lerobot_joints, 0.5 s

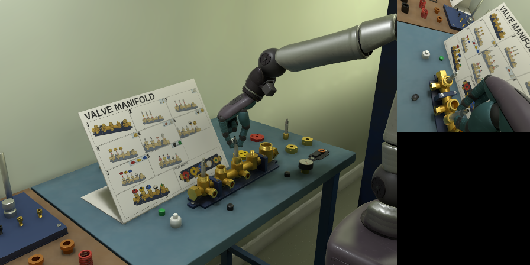R joints 31 3 38 107 25 48 -53, 461 110 154, -6 -6 -100, 69 72 -8, 1, tips 15 33 124, 17 55 126, 7 44 63, -10 42 56, -22 42 51. Torso joints 603. Base. Camera -229 935 632, 65 -65 -38, -71 -70 -1
{"j1.pos": 31.3, "j2.pos": 3.4, "j3.pos": 37.6, "j4.pos": 106.9, "j5.pos": 24.9, "j6.pos": 47.7, "j7.pos": -53.4, "grip.pos": 1, "thumb_x.pos": 15.0, "thumb_y.pos": 33.5, "thumb_z.pos": 124.2, "index_x.pos": 17.2, "index_y.pos": 55.1, "index_z.pos": 126.0, "middle_x.pos": 6.7, "middle_y.pos": 44.2, "middle_z.pos": 63.5, "ring_x.pos": -10.2, "ring_y.pos": 41.6, "ring_z.pos": 56.0, "little_x.pos": -21.8, "little_y.pos": 41.8, "little_z.pos": 51.0, "t1.pos": 602.9, "forward.pos": 0.0, "left.pos": 0.0, "turn_left.pos": 0.0}

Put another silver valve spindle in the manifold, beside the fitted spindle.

{"j1.pos": 27.2, "j2.pos": 12.2, "j3.pos": 42.0, "j4.pos": 100.3, "j5.pos": 10.5, "j6.pos": 44.6, "j7.pos": -38.0, "grip.pos": 0, "thumb_x.pos": 16.0, "thumb_y.pos": 44.4, "thumb_z.pos": 120.5, "index_x.pos": 18.6, "index_y.pos": 43.1, "index_z.pos": 121.7, "middle_x.pos": 6.7, "middle_y.pos": 44.3, "middle_z.pos": 63.4, "ring_x.pos": -10.1, "ring_y.pos": 43.5, "ring_z.pos": 55.2, "little_x.pos": -21.3, "little_y.pos": 41.3, "little_z.pos": 51.6, "t1.pos": 602.8, "forward.pos": 0.0, "left.pos": 0.0, "turn_left.pos": 0.0}
